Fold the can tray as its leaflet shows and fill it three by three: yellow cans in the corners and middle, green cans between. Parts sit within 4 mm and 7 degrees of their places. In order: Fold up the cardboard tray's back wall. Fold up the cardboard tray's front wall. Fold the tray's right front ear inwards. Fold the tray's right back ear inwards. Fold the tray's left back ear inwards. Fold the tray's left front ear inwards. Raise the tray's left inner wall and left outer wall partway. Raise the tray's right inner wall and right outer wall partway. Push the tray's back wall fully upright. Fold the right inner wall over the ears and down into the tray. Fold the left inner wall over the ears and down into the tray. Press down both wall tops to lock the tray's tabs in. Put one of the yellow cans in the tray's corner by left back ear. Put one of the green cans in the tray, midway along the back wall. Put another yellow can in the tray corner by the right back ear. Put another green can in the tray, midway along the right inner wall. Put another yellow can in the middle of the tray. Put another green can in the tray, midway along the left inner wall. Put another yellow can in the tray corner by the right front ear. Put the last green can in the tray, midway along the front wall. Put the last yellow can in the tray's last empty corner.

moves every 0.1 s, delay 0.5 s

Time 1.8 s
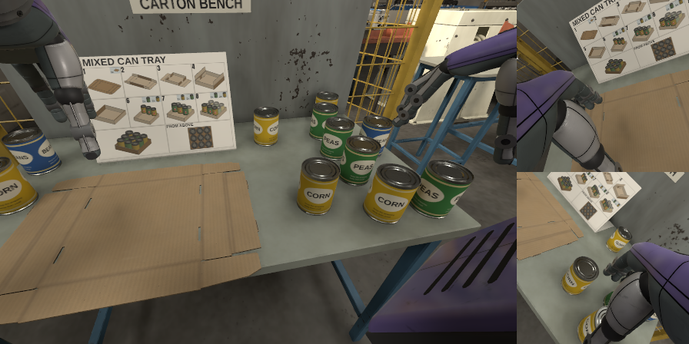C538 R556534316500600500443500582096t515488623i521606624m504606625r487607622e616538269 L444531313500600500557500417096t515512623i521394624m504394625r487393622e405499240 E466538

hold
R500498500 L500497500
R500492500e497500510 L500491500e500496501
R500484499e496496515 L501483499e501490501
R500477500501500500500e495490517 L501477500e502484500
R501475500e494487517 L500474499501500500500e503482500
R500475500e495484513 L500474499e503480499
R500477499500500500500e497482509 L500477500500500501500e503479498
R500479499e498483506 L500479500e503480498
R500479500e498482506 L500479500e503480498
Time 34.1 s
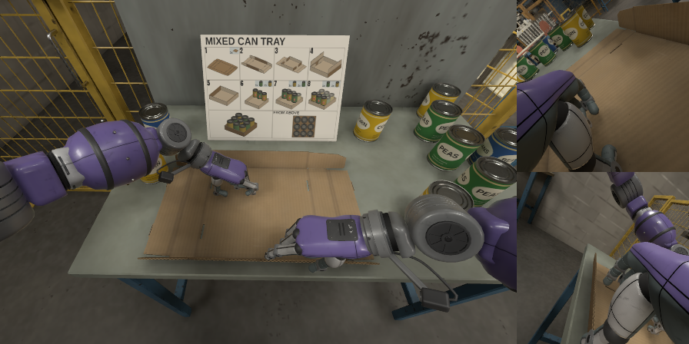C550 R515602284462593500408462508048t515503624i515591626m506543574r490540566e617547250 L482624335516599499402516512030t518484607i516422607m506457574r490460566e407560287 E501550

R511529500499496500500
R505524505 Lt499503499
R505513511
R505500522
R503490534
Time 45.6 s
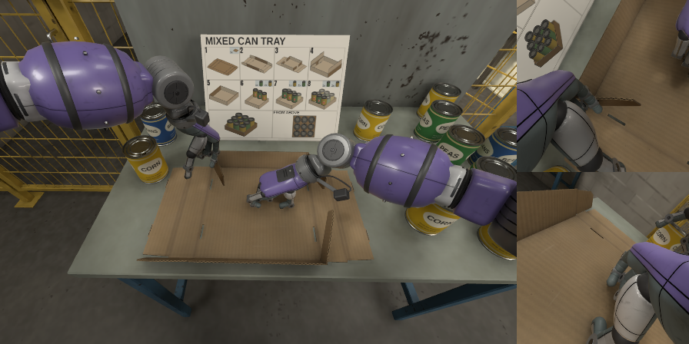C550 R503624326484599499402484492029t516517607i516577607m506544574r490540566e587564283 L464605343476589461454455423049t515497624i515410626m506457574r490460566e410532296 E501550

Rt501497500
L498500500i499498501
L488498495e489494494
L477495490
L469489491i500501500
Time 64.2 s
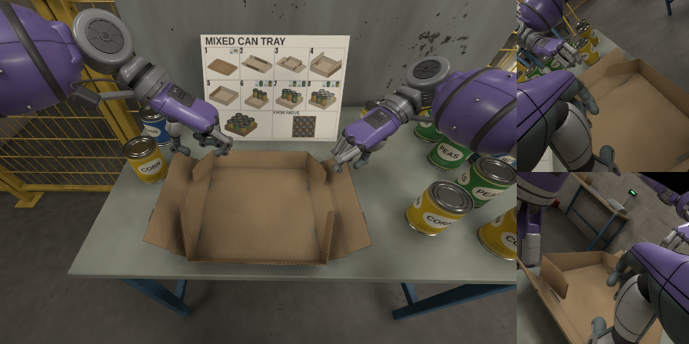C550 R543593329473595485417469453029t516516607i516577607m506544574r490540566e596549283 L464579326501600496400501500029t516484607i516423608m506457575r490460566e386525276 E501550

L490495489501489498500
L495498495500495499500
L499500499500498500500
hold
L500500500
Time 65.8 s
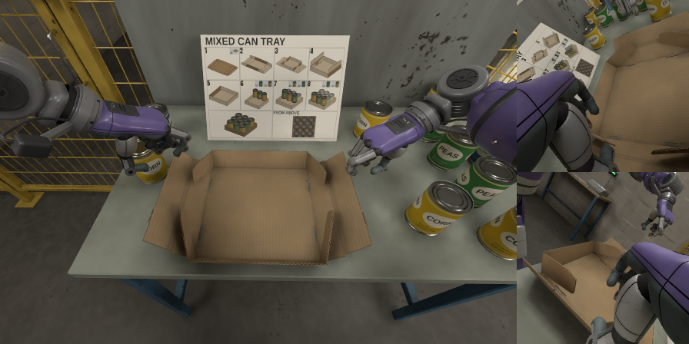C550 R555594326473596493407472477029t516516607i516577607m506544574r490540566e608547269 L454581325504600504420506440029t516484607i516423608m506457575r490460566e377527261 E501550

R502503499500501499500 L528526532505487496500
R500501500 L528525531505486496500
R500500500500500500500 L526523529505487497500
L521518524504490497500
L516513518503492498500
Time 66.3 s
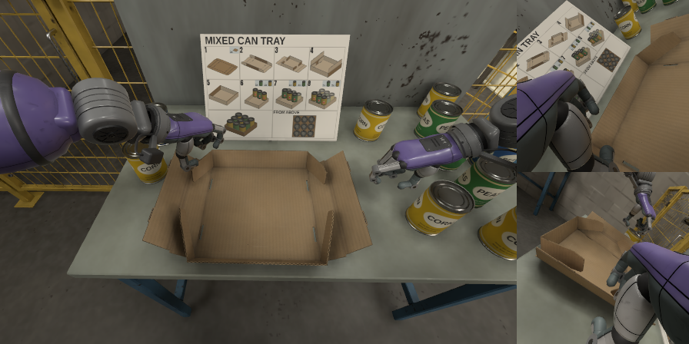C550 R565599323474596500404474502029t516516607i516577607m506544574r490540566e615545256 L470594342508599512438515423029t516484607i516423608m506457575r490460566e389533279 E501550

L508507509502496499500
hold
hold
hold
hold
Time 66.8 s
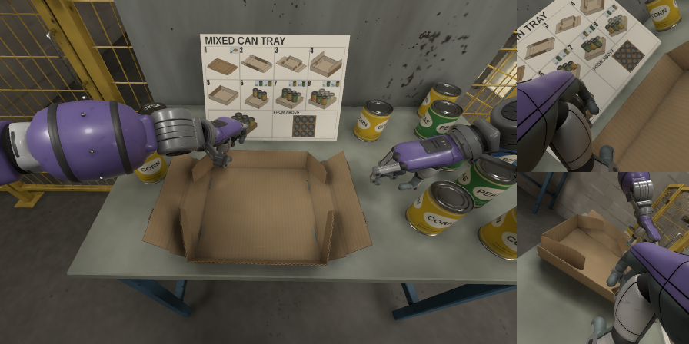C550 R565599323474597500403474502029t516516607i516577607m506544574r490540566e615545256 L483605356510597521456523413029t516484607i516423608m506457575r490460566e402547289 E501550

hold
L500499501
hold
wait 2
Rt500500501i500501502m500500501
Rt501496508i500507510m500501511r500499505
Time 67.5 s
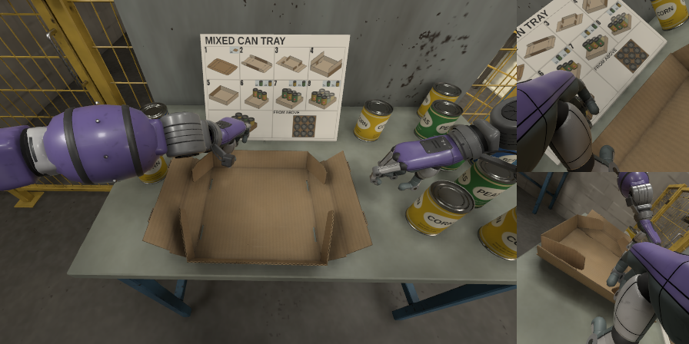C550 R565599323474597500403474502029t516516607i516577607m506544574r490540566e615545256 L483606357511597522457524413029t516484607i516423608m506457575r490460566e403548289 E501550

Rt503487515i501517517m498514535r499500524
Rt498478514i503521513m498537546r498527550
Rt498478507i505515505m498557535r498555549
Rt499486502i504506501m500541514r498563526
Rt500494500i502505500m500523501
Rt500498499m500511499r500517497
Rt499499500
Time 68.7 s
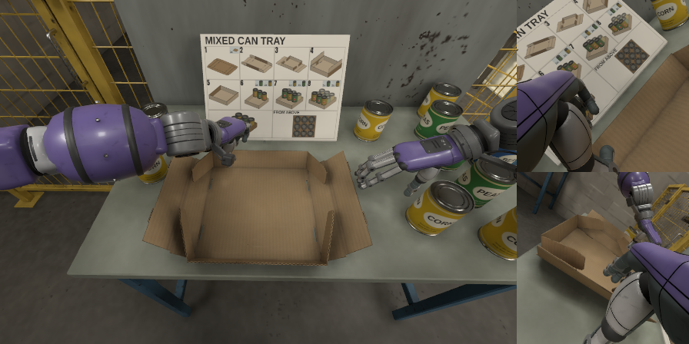C550 R565599323474597500403474502096t515489623i521605625m504606625r487606622e615545256 L483606357511597522457524413029t516484607i516423608m506457575r490460566e403548289 E501550

Lt497524510i504481508m498451541r497456552
Lt499518503i505491502m499444524r498441535
Lt500509499i503495499m500468506r499450511
Lt500503499m500483500r500476500
Lm500494500r500489498
Li500499500
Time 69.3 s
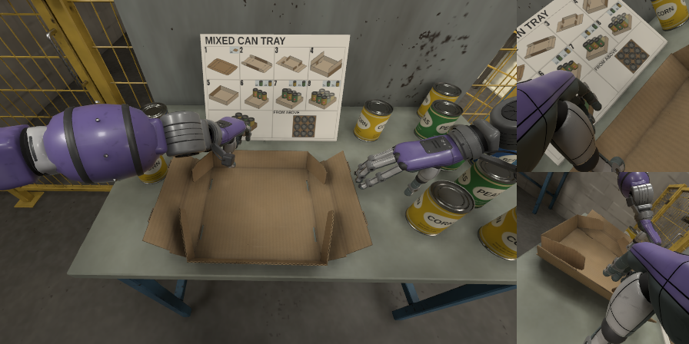C550 R565599323474597500403474502096t515488623i521604625m504606625r487607621e615545256 L483606357511597522457524413073t516503624i518399625m504431619r488445611e403548289 E501550

hold
hold
hold
hold
hold
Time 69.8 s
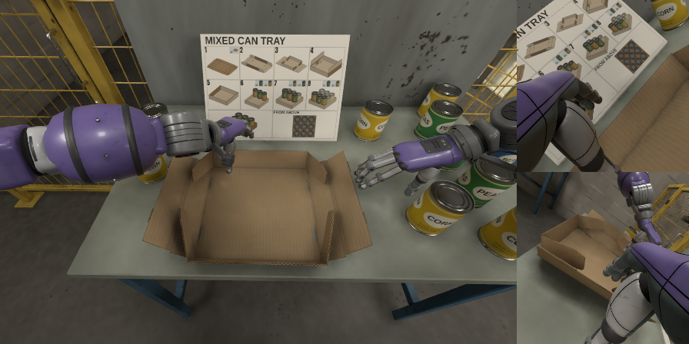C550 R565599323474597500403474502096t515488623i521604625m504606625r487607621e615545256 L483606357511597522457524413096t515512623i521394624m504394625r487394621e403548289 E501550

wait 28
Rt500510501i500495500m500494500r500495500 L500510500
Rt500515501i500489500m500489500r500489500 L499521500e504509499
Rt500515501i500490500m500487500r500488500 L499526500e504512498
Rt500513500i500493499m500487500r500488500 L500523500e504512498
Rt500514500i500492499m500488500r500488500 L501520499
Rt500506500i500489500m500488500r500488500 L501514499
Rt500505500i500488500m500494500r500490500 L500512499500501500500
Rt500503500i500495500m500495500r500495500 L500512499500503500500
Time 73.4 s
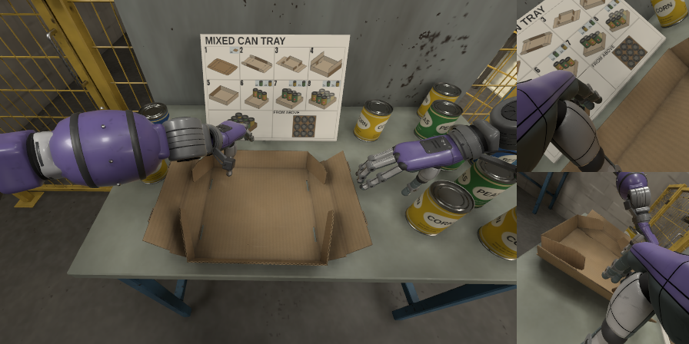C550 R565599323474597500403474502081t515500624i521595626m504598625r488598622e615545256 L483612357511597522457524413096t515512623i521394624m504394625r487393621e404551289 E501550

Rt501500500i501500500m500499500r500497500 L502512498500508500500
Rt501508500i500496500m500496500 L503512496501513500500t501498501
Rt500501500i500498500m500498500 L504512495501516500500
Rt500506500i500496500m500498500 L504512494501516499500
Rt499498500i500501500 L504511493502515499500t499498501i501502501
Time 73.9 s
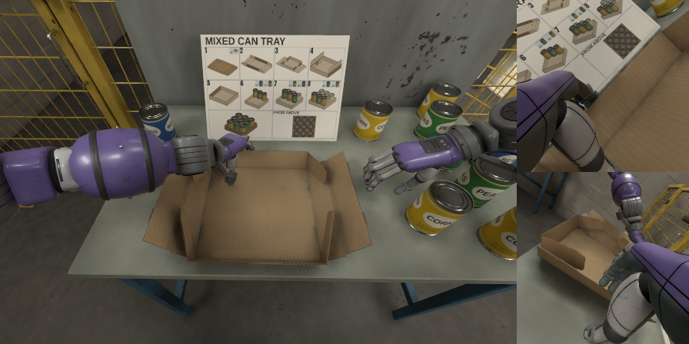C550 R565599323474597500403474502052t515513624i521580625m504581625r488580622e615545257 L484619358511597521456524414096t515513622i521394624m504394625r487393621e406555289 E501550

Ri500501500 L502511494502512499500i502503501
Ri500501500 L501511496502508499500
Lt498498500
Rt500499500 Li502502501
L498511498t497498500
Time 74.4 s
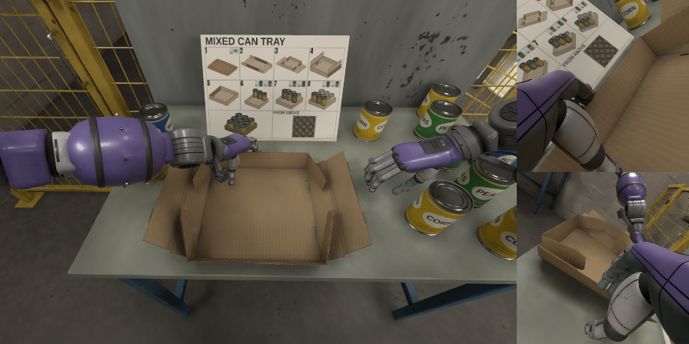C550 R565599323474597500403474502043t515519624i521577625m504578625r488579622e615545257 L487619356515598516436522427096t516513623i520392623m504394625r487393621e407546293 E501550

Li503502501
Li502503501
Lt496497500
R499500502
Lt496496501
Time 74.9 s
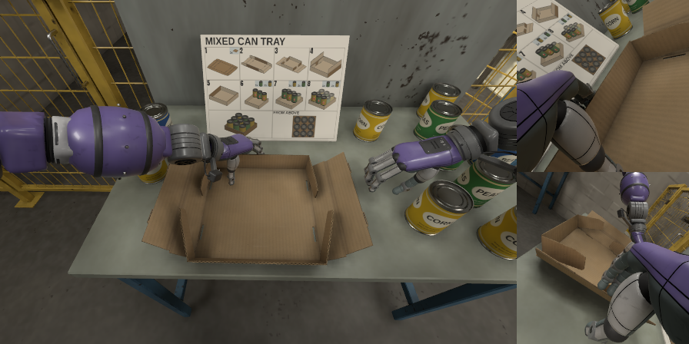C550 R565599323474597500403474502046t515516624i521578625m504577625r488579622e615545257 L488619355516598515430522432096t517513623i521393624m504394625r487393621e408542294 E501550

Lt496496501
Lt496495501
Li501503501
R500500501 Li501504501
Lt495495500i501505501
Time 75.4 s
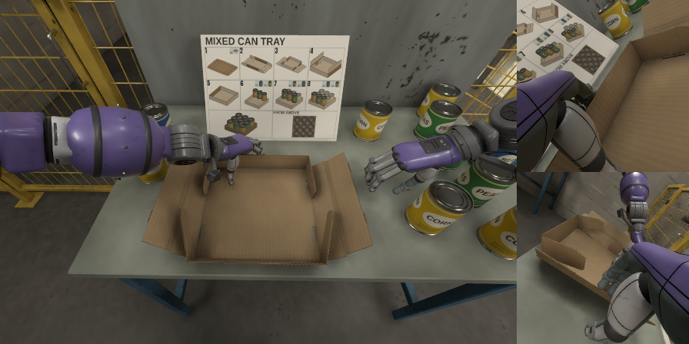C550 R565599323474597500403474502046t515516624i521578625m504577625r488579622e615545257 L487619355516598515430522432096t516512622i521394624m504394625r487393621e408542294 E501550

hold
R500500501 Li501505501
Li501507502
Li500508503
Li500509503
Li500508502
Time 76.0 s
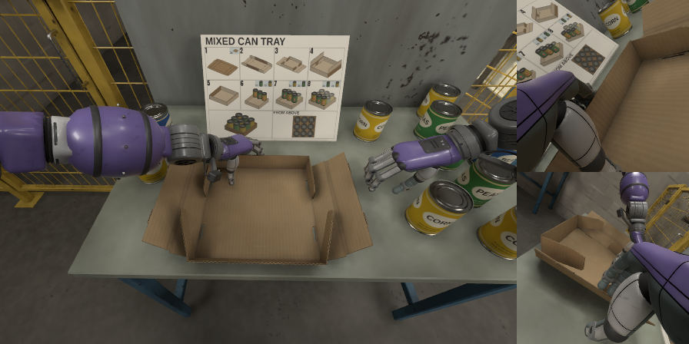C550 R565599324474597500403474502046t515516624i521578625m504577625r488579622e615545257 L487619355516598515430521432096t516511623i521397624m504394625r487393621e408542295 E501550

Lt495495501
hold
Li501506501
hold
hold
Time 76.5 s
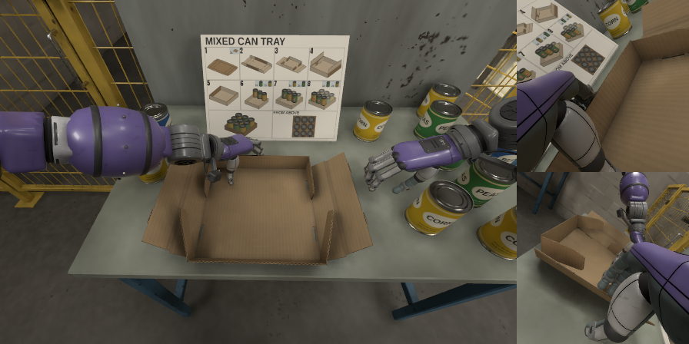C550 R565599323474597500403474502046t515516624i521578625m504577625r488579622e615545257 L488619355516598515430522432096t515512622i521398625m504394625r487393621e408543294 E501550

hold
Li501505502
R500508501 Li501506502
R499521500
R498529500
R497530500e496508504 Li502508502
R490522501
R479507502
R469494501m500501500
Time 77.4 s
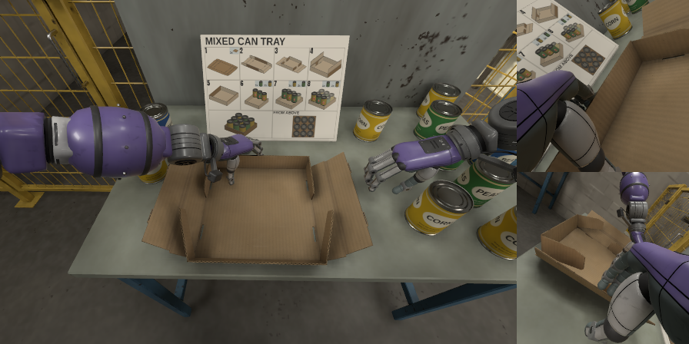C550 R565601323474597500403474502046t515516624i521578625m504577625r488579622e615547257 L488619355516598515430522432096t515512622i520399626m504394625r487393621e408543294 E501550

R466482501
R465477502 Li501507502
R464477502
R465483502e496496510 Li501508502
R467491502e494499512 Li501508502
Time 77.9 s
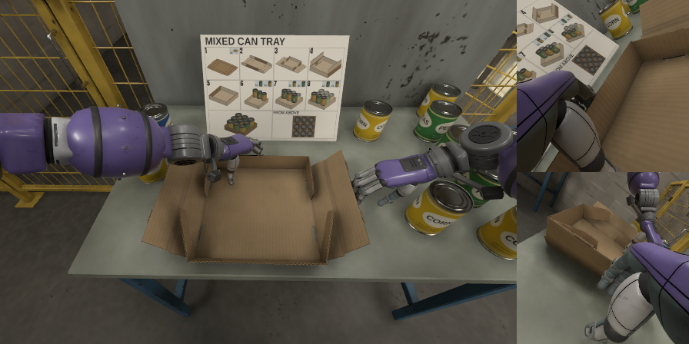C550 R559611323474597500403474502046t515516624i521578625m504577625r488579622e613550260 L488619355516598515430522432096t515512622i521400626m504394625r487393621e408543294 E501550

R470500502500500502500m500502501e493504511
R473508501500500504500m500503501 Li501506501
R477514501 Li501505501
R481519502500500497500m500505501 Lt497495501i501503501
R485522502500500490500i500505501
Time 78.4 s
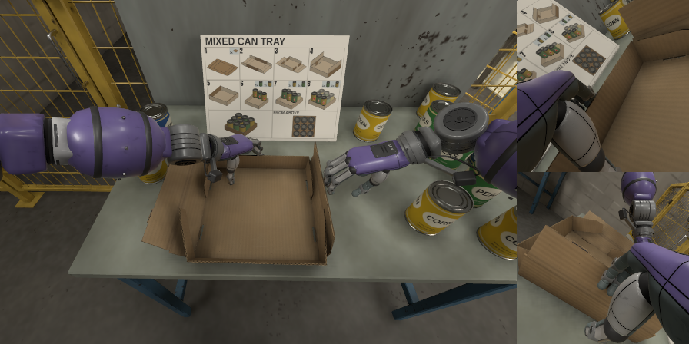C550 R540601324475597500403475502046t515516624i521578625m504576625r488579622e610548265 L488619355517597515430523432096t515513622i521398625m504394625r487393621e408543294 E501550

R490522501500500483500 Lt498495501i501501500
R495518500500500484500i500506501m500506501 Li501500500
R498513500 Lt499496501
Ri499507501 Li502500500
Rm500499500 Li502500500
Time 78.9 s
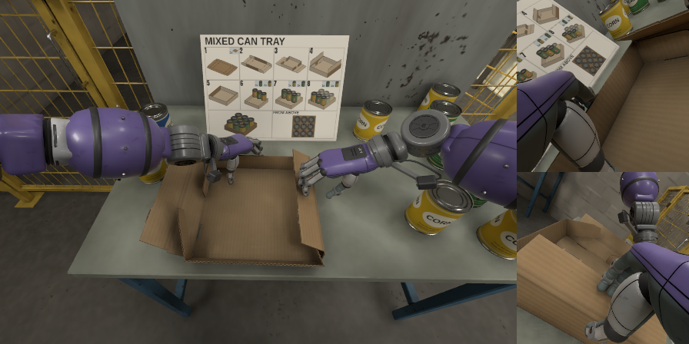C550 R528606324475597500403475502044t515516624i521574625m504576625r488579622e606552270 L488619355517597515430523432096t514512622i521399626m504394625r487393621e408543294 E501550

Ri499508501m500497500 Li502499500
Ri500509501
Rm500496499 Lt500497500i501499499
Ri500510501 Lt500497500
Rm500496500 Li501499499
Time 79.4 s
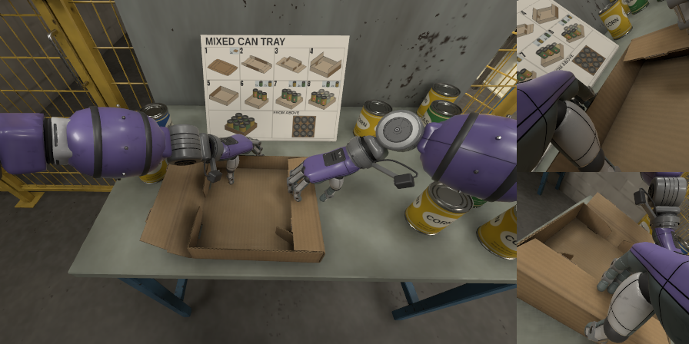C550 R526609324489599501401489502047t515516624i521574625m504582626r488579622e604551274 L487619355516597515430522432096t514511623i521397625m504394625r487393621e408543295 E501550

Ri500502500
Ri500498500m500496502 Lt500497501
Ri500495500 Lt501497501i500501501
Ri500494500 Lt501497501i499503501
Rm499496502 Li499505502
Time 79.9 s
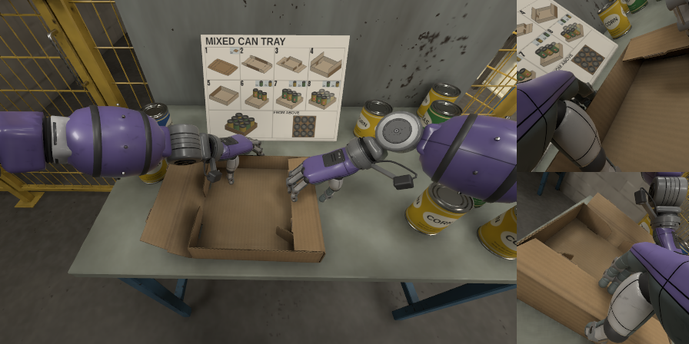C550 R526610324489599501401489502051t515516624i521584626m504579624r488579622e604551274 L487619355515598515430521432096t514510623i522395624m504394625r487393621e408542295 E501550

Ri500495500 Li499506502
Rm499496502 Li500506502
Ri501496499 Lt502496501i500507502
Ri501496499 Li500507502
hold
hold
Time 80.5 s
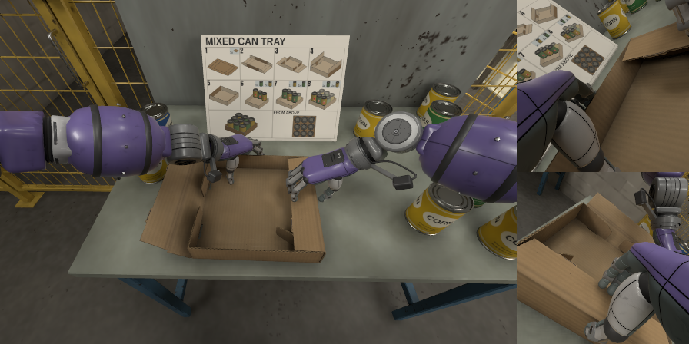C550 R526610324488599502401488502048t515516624i521580626m504578625r488579622e604551274 L488619355516598515429522433096t514511622i521395624m504394625r487393621e408542295 E501550

Li501505501
hold
hold
Ri499499500
Ri499500500
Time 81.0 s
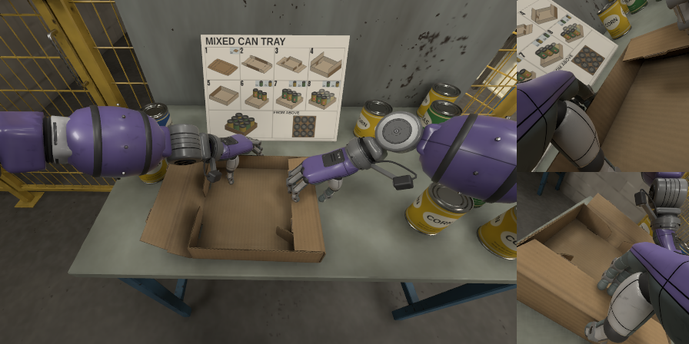C550 R526610324488599502401488502046t515516624i522576625m504578625r488579622e604551274 L487619355516598515429522433096t515511622i520399626m504394625r487393621e408542295 E501550

Rm500497502 Lt502497501
Li500503501
hold
Ri500501500 Li500504501
hold
hold
Rm500496501
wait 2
Li501503501
Lt502497500
hold
Li501504501
Li500504501
hold
Rm499496501 Li500503501
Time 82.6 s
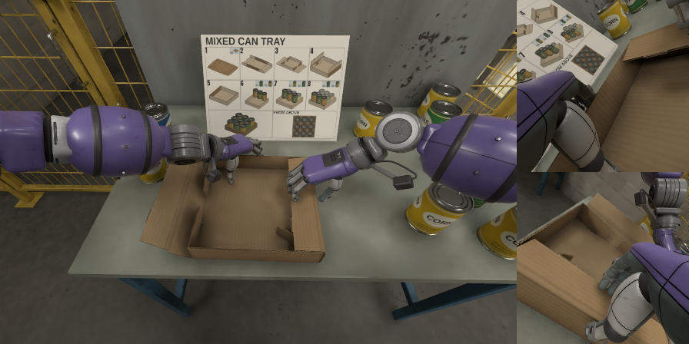C550 R526609324488599502401488502047t515516624i521577625m504578625r488579622e604551274 L487619355516598515429522433096t515511623i521401626m504394625r487393621e408542295 E501550

Li501503500
hold
Li501503500
hold
Lt502498501i500502501
hold
Li500504501
hold
Rm500497501
Li500504501
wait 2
Li501504501
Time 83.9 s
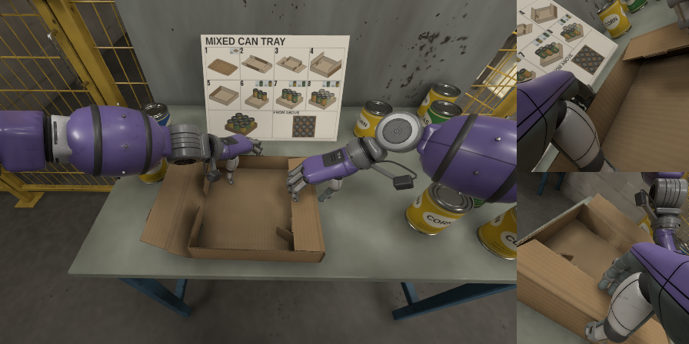C550 R526610324488599502401488502047t515516624i521577625m504578625r488579622e604551274 L487619355516598515429522433096t515511623i521403626m504394625r487393621e408542295 E501550

hold
L500509500t501489503i501503501m500503500r500504500
L500499502t500484503i500498500m500508500r500509500
L499486504t500481502i500497499m500512500r500513500e496491499
L495471503502502497500i500498499m500512500r500513500e493474499
L489463499501504498500t499492499m500512500r500513500e492459498
Rm499496501 L482468493500507499500t499491500m500512500r500513500
L477474490500509500500t500496500i500499500m500512500r500510500
L476481491500509500500t500497500m500505500r500505500
Re499501501 L477484492500508500500t500498500m500504500r500503500e502463493
Re499501501 L478486492499507500500e491481488
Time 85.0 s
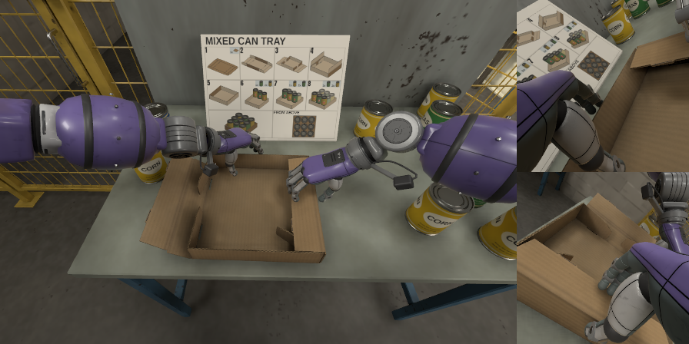C550 R526610324488599501401488502047t515516624i521577625m504578625r488579622e604551273 L486610355518597516428524435073t516492625i521400625m504408625r487409621e406531294 E501550

L476488489499508500500t500495499i500506501m500503499r500495500e482491485
L473488488499510501500t500501500i500502500m500501500r500500501e478496482
L469490487499511501500t500501500i500506500r500501500e477499480
Rm499497502 L466491487500512500500t500501500i500509499e477502479
L465497485499513500500i500511500e477509480
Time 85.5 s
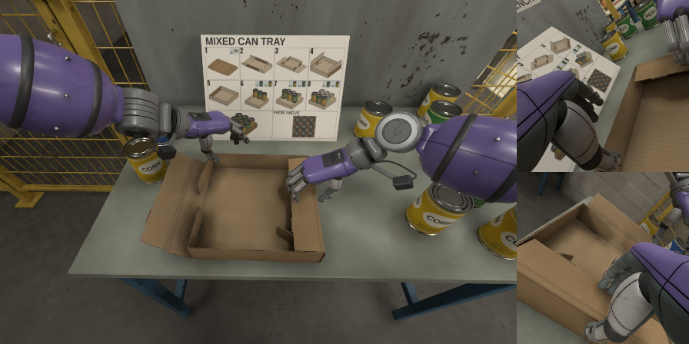C550 R526610324488599501401488502047t515516624i521577625m504578625r488579622e604551274 L474597350521597515420526447061t515485625i521398625m504421626r487421621e403510290 E501550

L466500485499513500500i500511500e479512482
Re499502500 L465503486500513500500e480517481
L465506486500513500500t501484498i500507500m500505499e482521482
L465510486500513500500t500501500i500501500m500500499e485522484
L467513486499512500500t500504500i500504500m500499500e489522488
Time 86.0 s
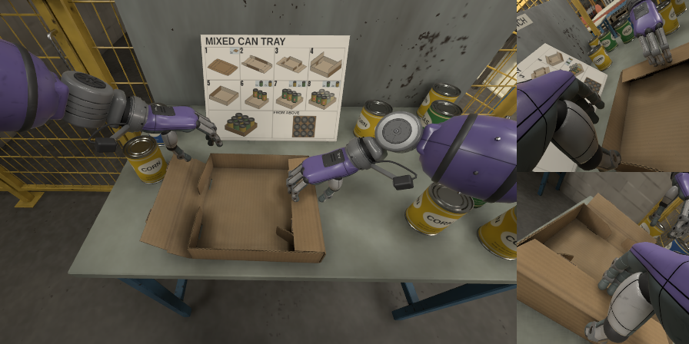C550 R526610324488599501401488502047t515516624i521577625m504578625r488579622e604551274 L458591342524597510411526463053t515484624i521409625m504422626r487421622e391511278 E501550

L467515486499512500500e492520491
L470517487500511500500e494520493
L476520490500509500500e497520497
L481525493500507500500e500519500
Rm500497501 L492528497500504500500
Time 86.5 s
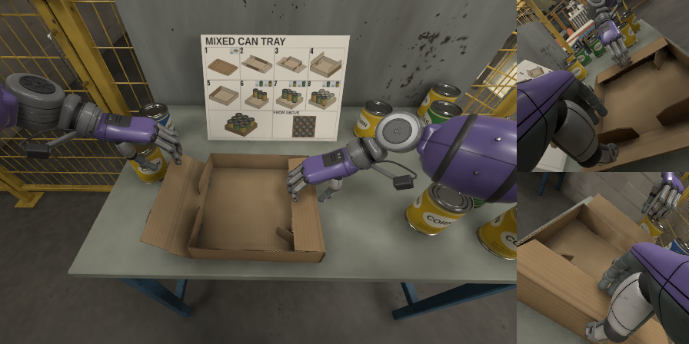C550 R526610324488599501401488502047t515516624i521577625m504578625r488579622e604551274 L439594333526597504404526486042t515479624i521419626m504424625r487421621e382522269 E501550

L500530500
L512521501
L523508500
L532492500
Rm499498502 L534480500m500499500
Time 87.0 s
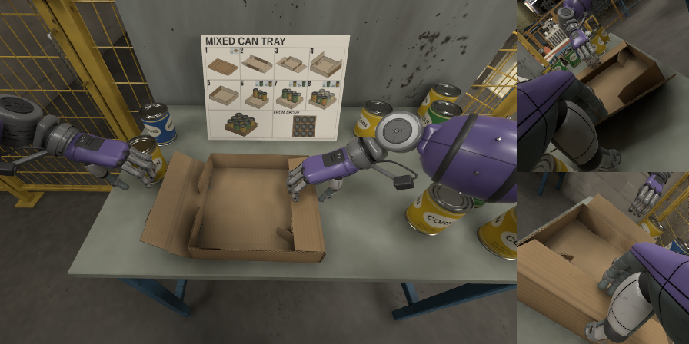C550 R526610324488599501401488502047t515516624i521577625m504578625r488579622e604551273 L425605327526596500404526502046t515484624i521422626m504422625r487421621e381532268 E501550

L535476500
L536478499
L535485500m500498500
L533493500e509493513
L531502500499500498500
